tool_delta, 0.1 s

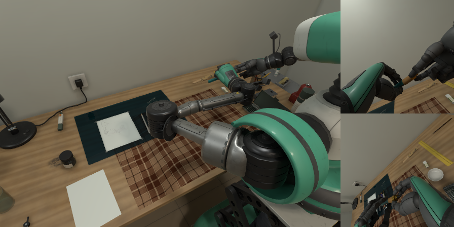R 302 470 787, -92 29 -27, -8 54 84, 15, tips 14 32 124, 24 63 125, 5 62 125, -10 43 56, -22 41 51. L 246 481 768, -6 68 73, 36 70 -62, 8, tips 15 -35 124, 23 -57 126, 6 -57 125, -10 -42 57, -21 -41 52. Base. Camera 738, 1 68 73, 100 -1 0

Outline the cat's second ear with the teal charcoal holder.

R500500500500500500525t501488500i500514500m501514500r500499505l500499504 L480496498500499501492t503477491i498514495m500510495r500498499l500500500 B500500500
